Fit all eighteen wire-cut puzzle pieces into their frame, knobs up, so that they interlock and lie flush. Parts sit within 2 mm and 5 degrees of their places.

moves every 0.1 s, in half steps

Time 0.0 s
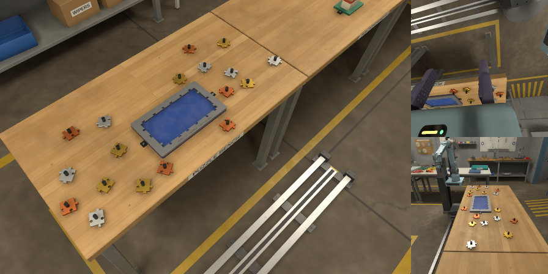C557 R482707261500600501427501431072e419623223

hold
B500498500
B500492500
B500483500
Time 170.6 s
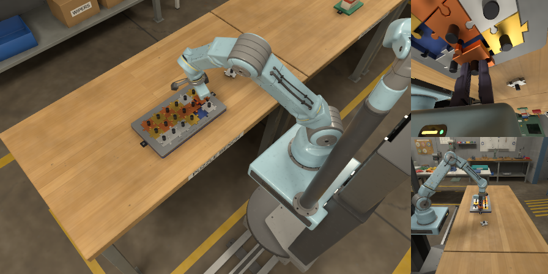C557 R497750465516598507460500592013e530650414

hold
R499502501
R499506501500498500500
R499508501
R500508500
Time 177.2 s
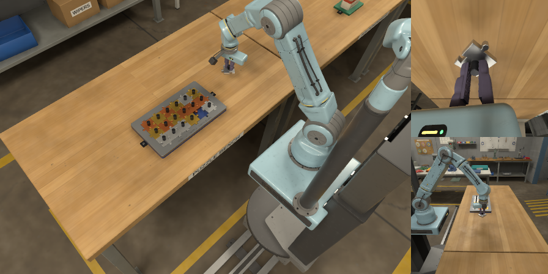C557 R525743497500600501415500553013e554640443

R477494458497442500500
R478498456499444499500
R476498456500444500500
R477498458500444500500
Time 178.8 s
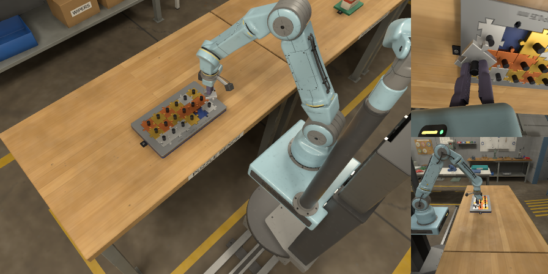C557 R505742460500600500462500408013e557635436

R477502458500444500500
R477504458500446500500
R478508456500448500500
R478520459500460500500
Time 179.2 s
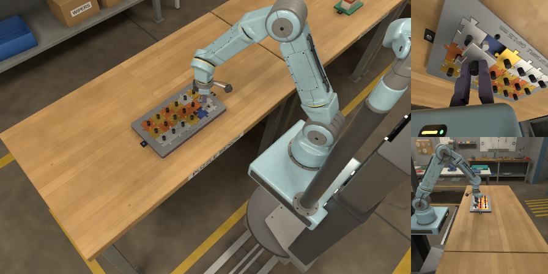C557 R500743451500600500503500400013e555636435

R481532465499476501500
R490532479499490501500
R497524492500498500500
R500512500
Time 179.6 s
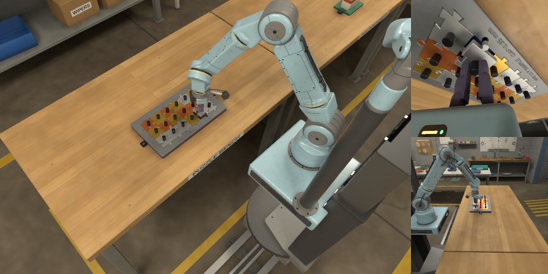C557 R497750446500600500514500401013e550639436

hold
hold
R500500500
R500502500
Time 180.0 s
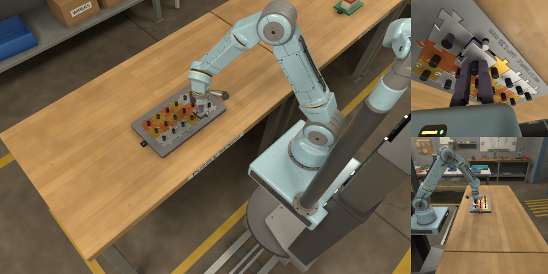C557 R497751446500600500514500401013e550639436

R500506500500502500500
R500508500
R500508500
R500508500
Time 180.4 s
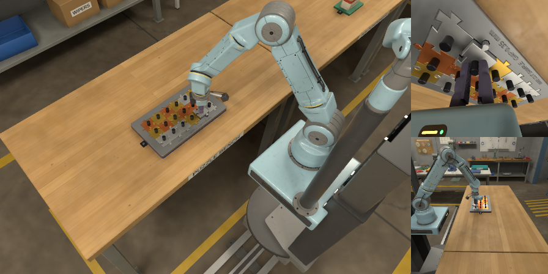C557 R497752446500600500513500401013e549640436

R500510500
R500510500
R500512500
R500510500
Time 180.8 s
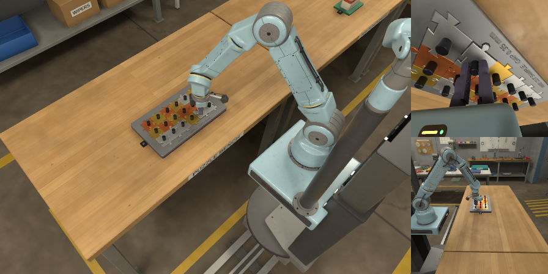C557 R497755446500600500513500401013e548641437

R501508499
hold
R500502500
hold
hold
R500498500500500500500
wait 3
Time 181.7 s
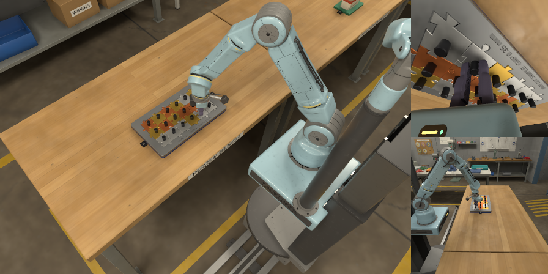C557 R497755446499600500513500401013e547642437

R500500500500500500513
hold
hold
hold
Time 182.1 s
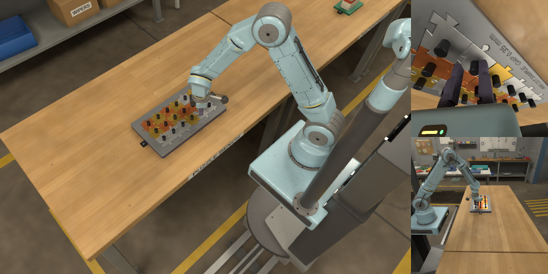C557 R497755446499600500513500401026e547642437

R500498500
R500486497
R501466496
R501440496
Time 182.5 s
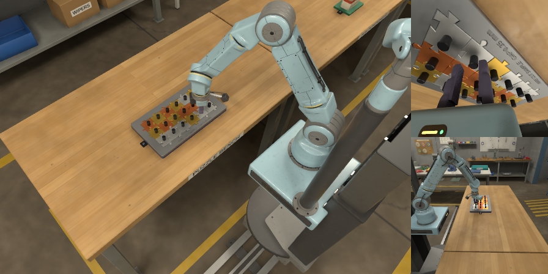C557 R497750445499600500513500401026e549640436

R500420500
R500414500
R499422501
R499442501
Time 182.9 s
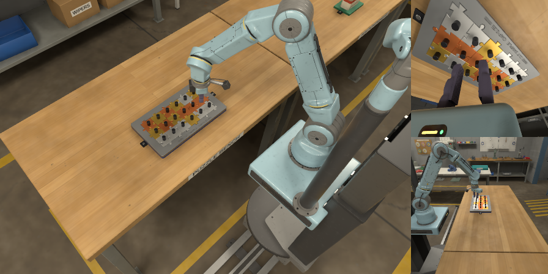C557 R497733445499600500513500401026e559633431

R499464501
R500486500
hold
hold
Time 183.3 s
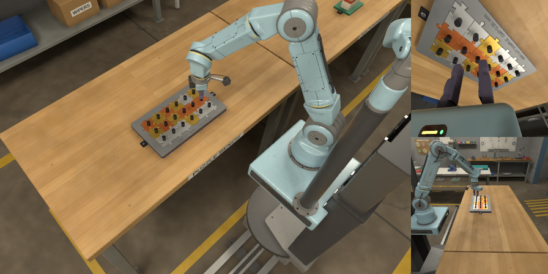C557 R497730445499600500513500401026e561631430

hold
hold
hold
hold
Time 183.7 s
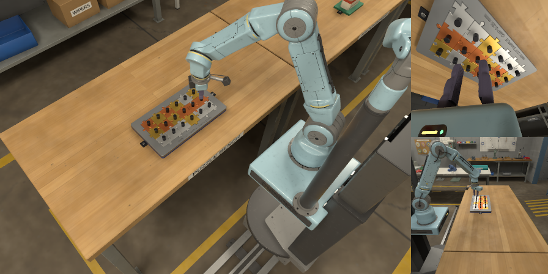C557 R497730445499600500513500401026e561631430

hold
hold
hold
hold
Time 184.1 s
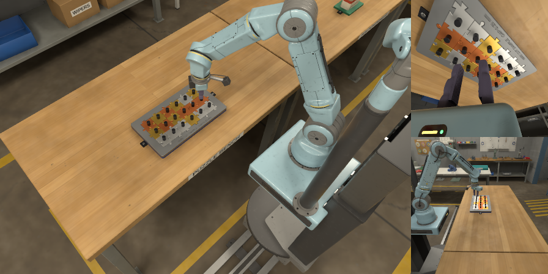C557 R497730445499600500513500401026e561631430

done
